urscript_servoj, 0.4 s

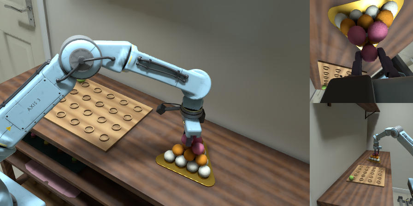R joints 23 45 -28 72 -2 80 -20, 548 -375 111, 1 0 -100, -81 -58 -1, 35. Torso joints 438. Base. Camera -147 -617 758, 71 38 -59, 52 -85 8
servoj([0.4000, 0.7844, -0.4829, 1.2576, -0.0267, 1.3908, -0.3489])
rq_move(131)
set_torso([0.438])
set_base([0.000, 0.000, 0.0000])

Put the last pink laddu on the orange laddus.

servoj([0.3999, 0.7999, -0.4763, 1.2843, 0.0002, 1.3377, -0.3369])
rq_move(141)
set_base([0.000, 0.000, 0.0001])
